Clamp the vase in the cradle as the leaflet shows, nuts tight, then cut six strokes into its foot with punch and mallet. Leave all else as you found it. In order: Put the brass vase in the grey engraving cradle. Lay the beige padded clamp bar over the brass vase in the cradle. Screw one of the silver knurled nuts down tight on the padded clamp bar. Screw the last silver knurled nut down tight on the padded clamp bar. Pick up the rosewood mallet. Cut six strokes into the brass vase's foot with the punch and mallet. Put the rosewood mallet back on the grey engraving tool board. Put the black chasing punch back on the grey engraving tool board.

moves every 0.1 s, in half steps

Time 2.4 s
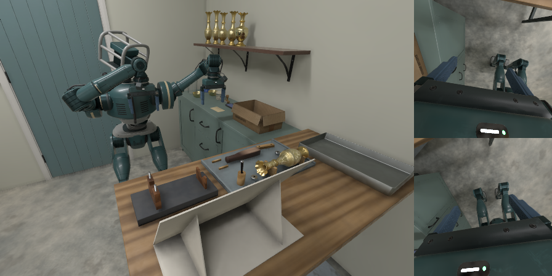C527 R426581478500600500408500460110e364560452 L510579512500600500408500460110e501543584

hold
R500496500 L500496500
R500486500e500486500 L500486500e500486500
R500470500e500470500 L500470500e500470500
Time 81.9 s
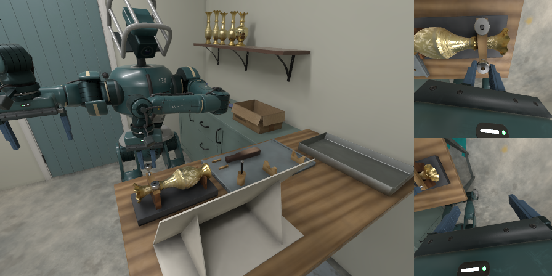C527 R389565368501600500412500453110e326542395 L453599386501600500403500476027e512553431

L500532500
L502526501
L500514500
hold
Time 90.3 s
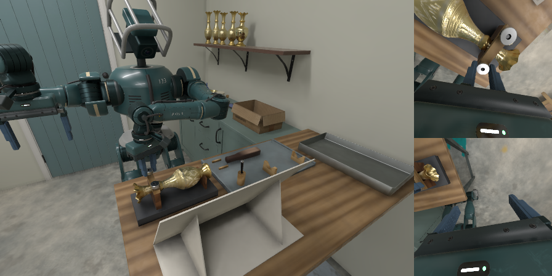C527 R389565368501600500412500453110e326542395 L453604386500600500428500430027e512558432

L500500500500612500500
L500500500500612500500
L500500500500612500500
L500500500500612500500e500492500
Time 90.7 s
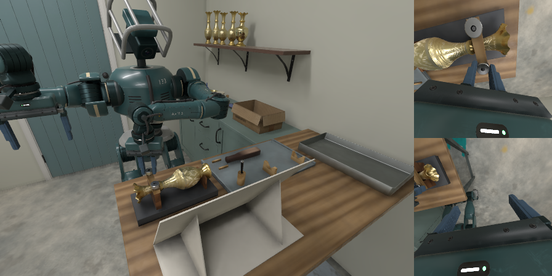C527 R389565368501600500412500453110e326542394 L453604386501600500400501504027e512558432

L502500501500612500500
L502500501500612500500
L502500501500612500500
L502500501500612500500
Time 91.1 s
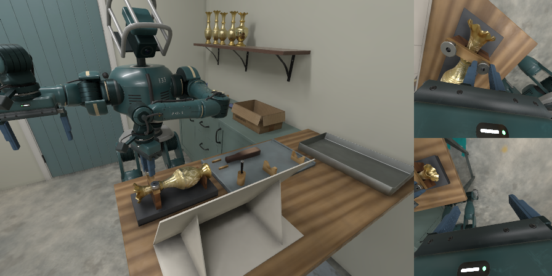C527 R389565368501600500412500453110e326541395 L453604386500600499434501575027e512557432

L502500501500612500500e498494499
Re500500500 L502500501501610498500
L502500501501612498500e498494499
L502500501501612498500
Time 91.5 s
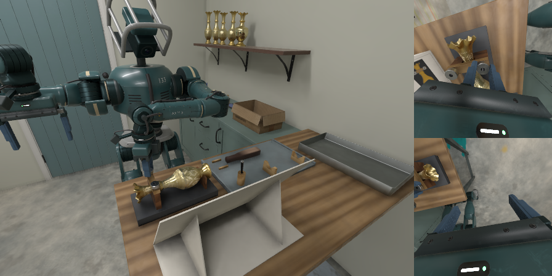C527 R389565368501600500412500453110e326541395 L452604386501600500508500600026e512556432

L502500501500612500500
L502500501500612500500
L502500501500612500500e501490498
Re500502500 L500500500500612500500
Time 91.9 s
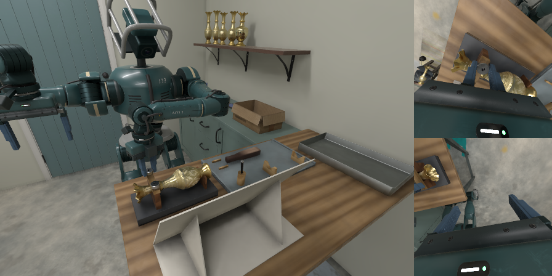C527 R389565368501600500412500453110e326542395 L453604386500600499571500570026e512555432

L500500500501612498500
L500500500500612500500
L500500500500612500500
L500500500500612500500
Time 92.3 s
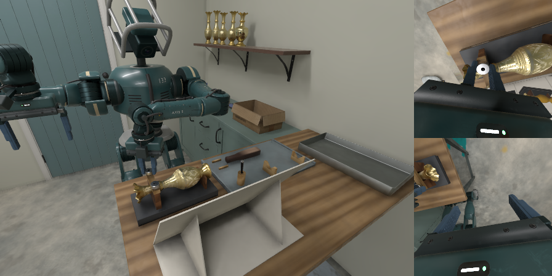C527 R389565368501600500412500453110e326541395 L453604386500600500600499497026e512554432

L500500500500612500500
L500500500500608500500
L500500500500576500500
L500500500500534500500
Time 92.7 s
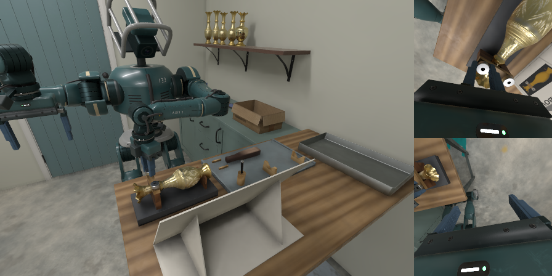C527 R389565368501600500412500453110e326541395 L453604386500600500572499431026e512555432

hold
hold
L500500500500498500515
L500500500500500500511
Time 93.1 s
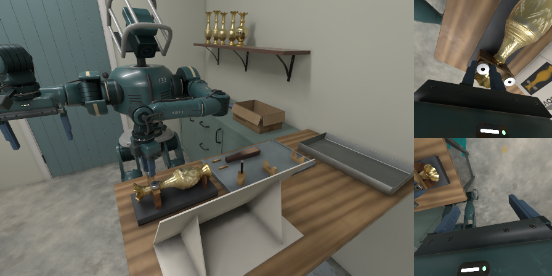C527 R389565368501600500412500453110e326541395 L453604386500600500572499430034e512555432

hold
hold
L500500500500496500500
L500500500500462500500e498496499
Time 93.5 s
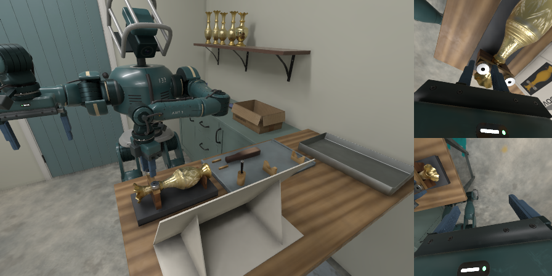C527 R389565368501600500412500453110e326541395 L453604386500600500574500432037e512555432

L500500500500420500500
L500500500500396500500
L500500500500390500500e500500500
L500500500500388500500
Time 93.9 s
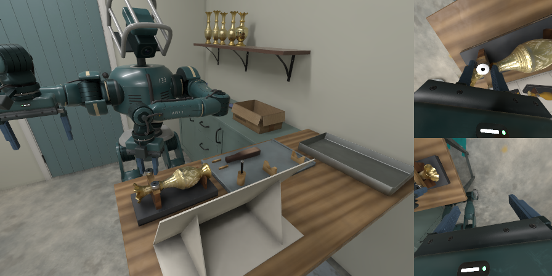C527 R389565368501600500412500453110e326541395 L453604386500600500600500500037e512555432

L500500500500388500500
L500500500500388500500
L500500500500388500500e498498499
L500500500500388500500
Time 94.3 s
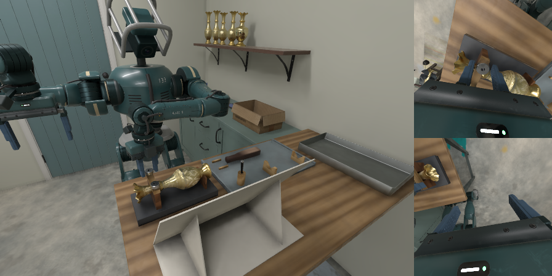C527 R389565368501600500412500453110e326541395 L452604386500600500569500572037e512556432

L500500500500390500500
L500500500500390500500
L500500500500388500500e500498500
L500500500500388500500
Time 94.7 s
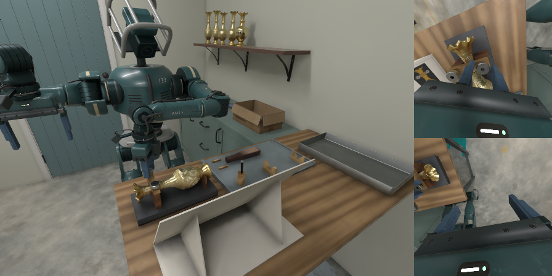C527 R389565368501600500412500453110e326541395 L453604386500600499495501600037e512556432

L500500500500388500500
L500500500500390500500
L500500500500390500500
L500500500502388501500e500502500
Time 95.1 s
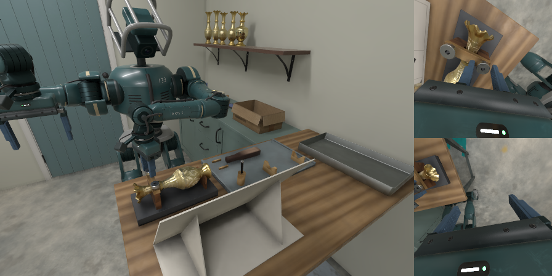C527 R389565368501600500412500453110e326541395 L453604386501600500425501566037e512557432

L500500500500388500500
L500500500500388500500
L499500502500388500500
L500500500500388500500e498498499
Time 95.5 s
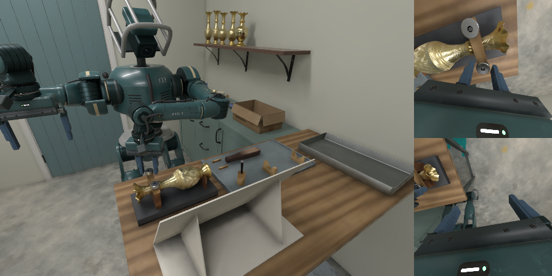C527 R389565368501600500412500453110e326541395 L453604387501600500400501491037e512558432

L500500500500388500500
L500500500500388500500
L500500500500388500500
L500500500500390500500
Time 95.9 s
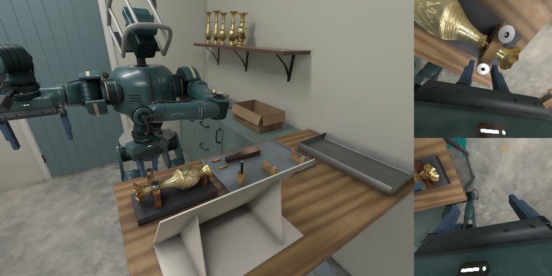C527 R389565368501600500412500453110e326541395 L453604386501600500438500422037e512559432

L500500500500390500500e500502500
L500500500500388500500
L500500500498390499500
L500500500500426500500
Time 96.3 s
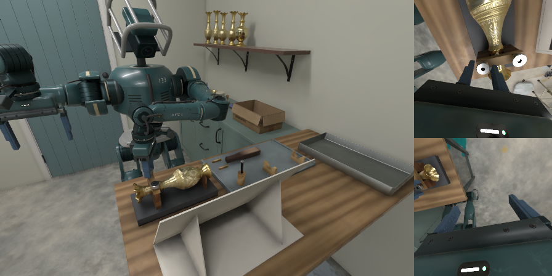C527 R389565368501600500412500453110e326541395 L453604387501600500511500401037e511560432

L500500500500468500500
hold
hold
L500500500500502500463
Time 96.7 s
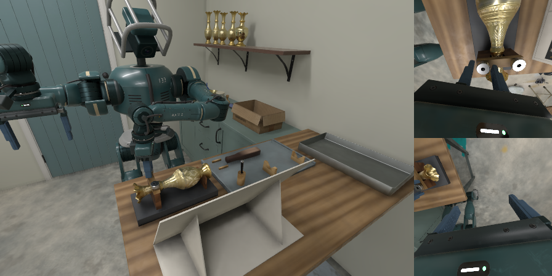C527 R389565368501600500412500453110e326541395 L453604387501600500517500401037e511560432

hold
hold
hold
L500500500500502500500
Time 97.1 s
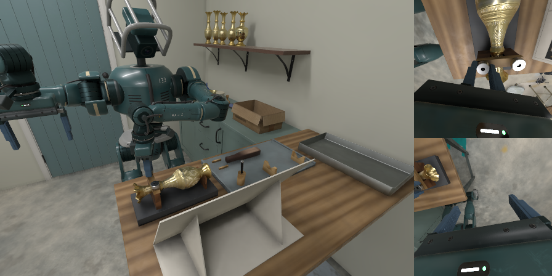C527 R389565368501600500412500453110e326541395 L453604386501600500517500401026e511560432

L500500500500536500500
L500500500500578500500
L500500500500604500500e504488501
L500500500500612500500
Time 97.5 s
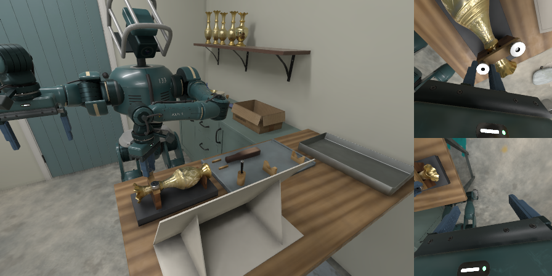C527 R389565368501600500412500453110e326542395 L453604386501600500461500408026e512559432

L500500500500612500500
L500500500500612500500
L500500500500612500500
L500500500500612500500e500494500
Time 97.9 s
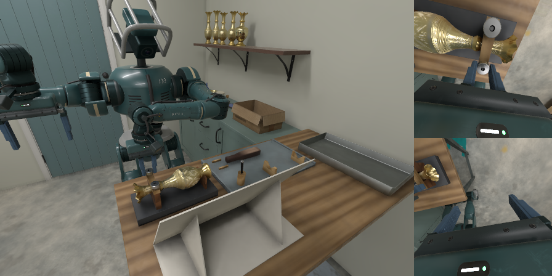C527 R389565368501600500412500453110e326542395 L453604386501600500406500465026e512558432

L500500500500612500500
L500500500500612500500
L502500501500610500500e504490501
L502500501500612500500
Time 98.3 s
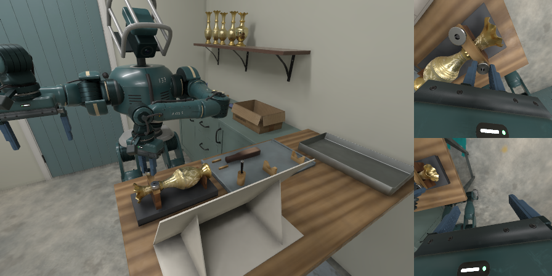C527 R389565368501600500412500453110e326541395 L453604386500600499410501543026e512557432

L502500501501612498500
L502500501501612498500
L502500501500612500500
L502500501500612500500
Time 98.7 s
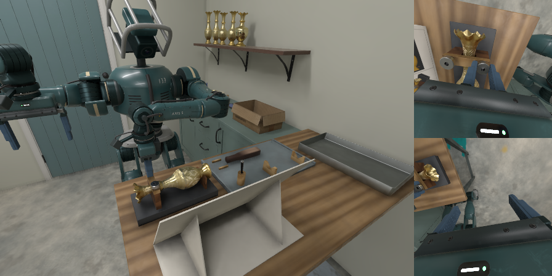C527 R389565368501600500412500453110e326542395 L453604386500600499469501595026e512557432

L502500501500610500500e498494499
L502500501501610498500
L502500501501612498500
L502500501500612500500
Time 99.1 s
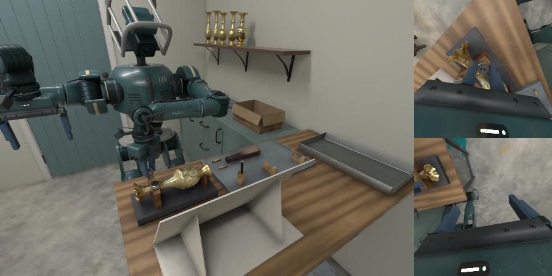C527 R389565368501600500412500453110e325541395 L453604386501600500547500588026e512556432

L500502500500612500500e498496499
L500502500500612500500
L500502500500612500500
L500502500500612500500
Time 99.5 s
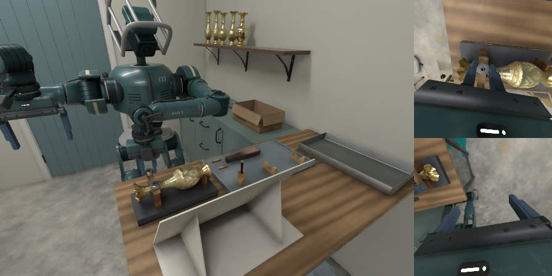C527 R389565368501600500412500453110e325541395 L453604386500600500596500527026e512555432

L500502500500610500500
L500502500500612500500e501490498
L500502500500612500500
L500502500500608500500
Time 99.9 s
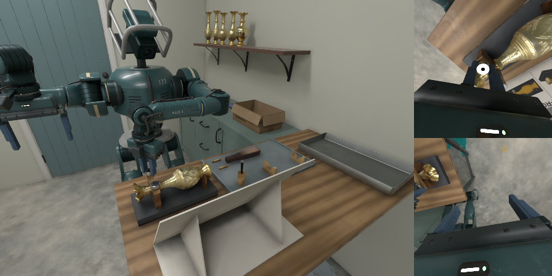C527 R389565368501600500412500453110e326542395 L453604386500600500586500449026e512554432

L500502500500576500500
L500502500500534500500
hold
hold
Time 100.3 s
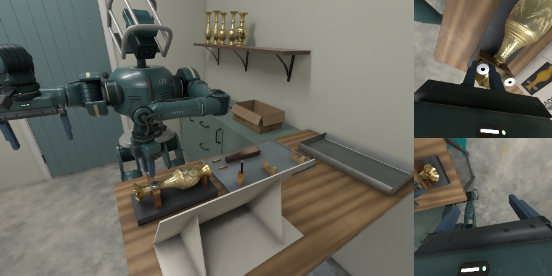C527 R389565368501600500412500453110e326542394 L453604386500600500571500430026e512555432

L500500500500500500515
L500500500500498500511
L500500500500498500500
hold
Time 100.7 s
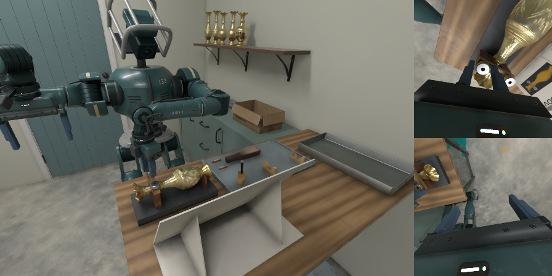C527 R389565368501600500412500453110e326542394 L453604387500600500572500430037e512555432

L500500500500498500500
L500500500500464500500
L500500500500420500500
L500500500500394500500
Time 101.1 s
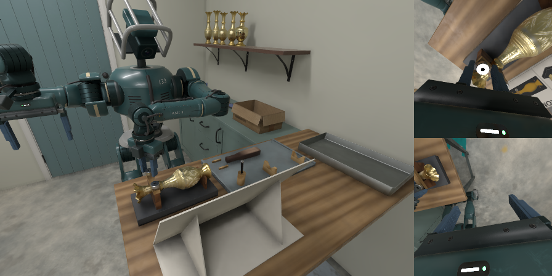C527 R389565368501600500412500453110e326542394 L453604386500600500592500461037e512555432

L500500500500390500500e498500499
L500500500500390500500
L500500500500388500500
L500500500500388500500e498498499
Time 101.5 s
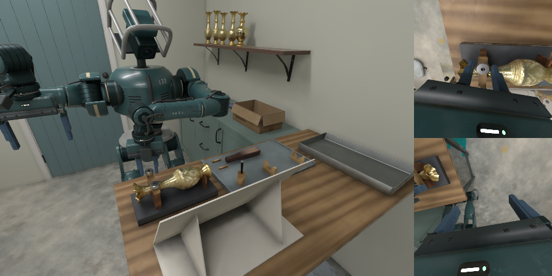C527 R389565368501600500412500453110e326542394 L453604386500600500592500540037e512556432

L500500500500388500500
L500500500500390500500
L500500500500388500500
L500500500500388500500e498498499
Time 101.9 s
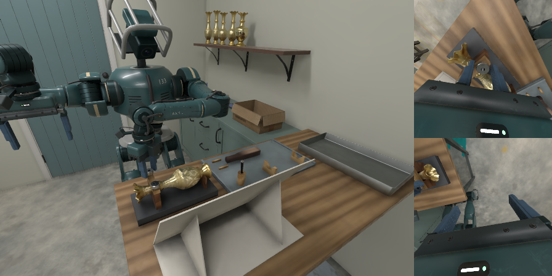C527 R389565368501600500412500453110e326542395 L453604386500600500535500594037e512556432

L500500500500388500500
L500500500500388500500
L500500500500390500500
L500500500501390498500e500498500
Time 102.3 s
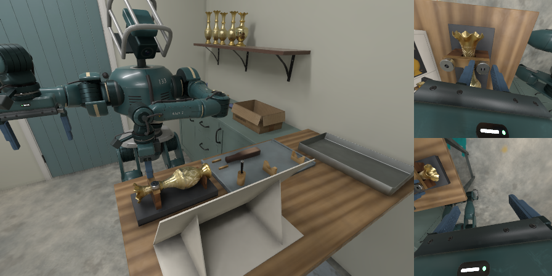C527 R389565368501600500412500453110e326542395 L453604386500600500457501590037e512556432

L500500500500388500500
L500500500500388500500
L500500500500388500500
L500500500500388500500
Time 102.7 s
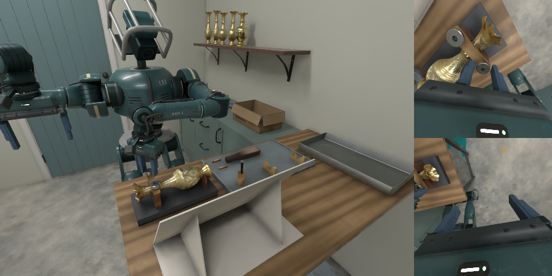C527 R389565368501600500412500453110e326543394 L453605386501600500405501531037e512557432

L500500500500388500500e502498501
L500500500500390500500
L500500500500390500500
L500502500500388500500
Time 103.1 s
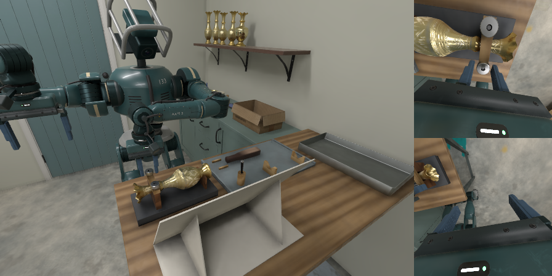C527 R389565368501600500412500453110e326542394 L453604386501600500412501453037e512557432

L500500500500388500500
L500500500500390500500e502502501
L500500500500388500500
L500500500500388500500
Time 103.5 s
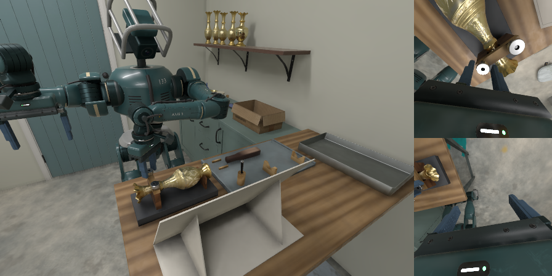C527 R389565368501600500412500453110e326542395 L453604386500600500474500404037e512558432

L500500500500392500500e500502500
L500500500498424499500
hold
L500500500500494500500
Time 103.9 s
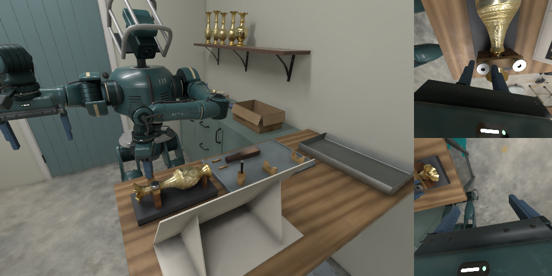C527 R389565368501600500412500453110e326542395 L453604387501600500517500401037e512558432

hold
L500500500500500500463
hold
hold
